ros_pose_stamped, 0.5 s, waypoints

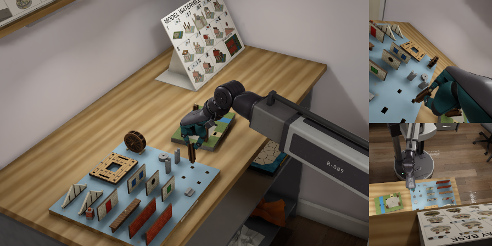R 650 -288 951, -1 0 -100, 96 -30 -1, 0, tips 15 38 121, 16 64 122, 7 32 74, -8 29 67, -17 31 57. Base. Camera 336 1049 1954, 20 -80 -56, -97 -24 -2
pose: {position: {x: 0.6500, y: -0.2877, z: 0.9510}, orientation: {x: -0.805, y: -0.593, z: 0.003, w: 0.002}}
gripper: {position: 0.0000}
thumb: {thumb_x: 0.0151, thumb_y: 0.0384, thumb_z: 0.1207}
index: {index_x: 0.0155, index_y: 0.0640, index_z: 0.1222}
middle: {middle_x: 0.0069, middle_y: 0.0319, middle_z: 0.0743}
ring: {ring_x: -0.0084, ring_y: 0.0286, ring_z: 0.0668}
little: {little_x: -0.0167, little_y: 0.0306, little_z: 0.0574}
base: {forward: 0.0000, left: 0.0000, turn_left: 0.000}

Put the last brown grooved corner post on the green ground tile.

pose: {position: {x: 0.6410, y: -0.3073, z: 0.9592}, orientation: {x: -0.801, y: -0.598, z: -0.002, w: 0.000}}
thumb: {thumb_x: 0.0163, thumb_y: 0.0520, thumb_z: 0.1151}
index: {index_x: 0.0176, index_y: 0.0499, index_z: 0.1183}
middle: {middle_x: 0.0069, middle_y: 0.0329, middle_z: 0.0699}
ring: {ring_x: -0.0084, ring_y: 0.0286, ring_z: 0.0628}
little: {little_x: -0.0164, little_y: 0.0309, little_z: 0.0580}
base: {forward: -0.0001, left: -0.0002, turn_left: 0.000}
